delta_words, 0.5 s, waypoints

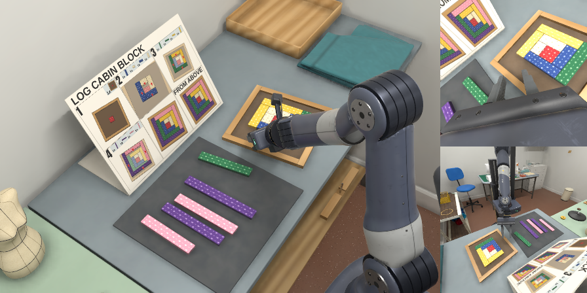R 85 1021 931, -31 72 62, 89 -1 46, 37. Base. Camera 1083, -1 75 66, 100 2 0

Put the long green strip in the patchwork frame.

R left 82 down 8 near 52 tipaway 1 ccw 35 B500500500
